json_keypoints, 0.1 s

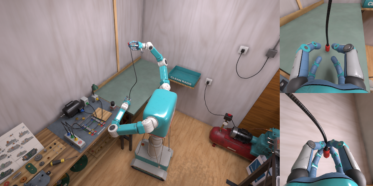R 469 -268 1537, 75 65 13, 22 -43 88, 14, tips 0 -10 122, 9 0 122, 0 18 124, -17 0 124. L 419 -104 939, 22 -90 -38, -67 -42 61, 41, tips 0 27 124, 28 0 123, 0 -27 123, -28 0 124. Base. Camera -177 1114 2226, 27 -71 -65, -92 -38 4
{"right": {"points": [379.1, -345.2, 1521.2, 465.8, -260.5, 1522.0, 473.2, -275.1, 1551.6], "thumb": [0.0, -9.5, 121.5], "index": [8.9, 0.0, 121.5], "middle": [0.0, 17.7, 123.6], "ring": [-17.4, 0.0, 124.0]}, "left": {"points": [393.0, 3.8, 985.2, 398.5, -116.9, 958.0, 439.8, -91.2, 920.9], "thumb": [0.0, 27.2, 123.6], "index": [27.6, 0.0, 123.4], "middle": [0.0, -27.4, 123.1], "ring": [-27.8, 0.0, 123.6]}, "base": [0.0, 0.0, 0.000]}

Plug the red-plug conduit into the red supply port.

{"right": {"points": [378.8, -345.5, 1521.5, 466.9, -263.7, 1528.4, 471.3, -272.4, 1545.9], "thumb": [0.0, 11.3, 107.4], "index": [-19.3, 0.0, 98.4], "middle": [0.0, -19.2, 97.3], "ring": [19.9, 0.0, 96.9]}, "left": {"points": [393.1, -19.7, 969.6, 401.4, -140.9, 945.7, 443.1, -115.4, 909.0], "middle": [0.0, -27.5, 123.0], "ring": [-27.9, 0.0, 123.5]}}
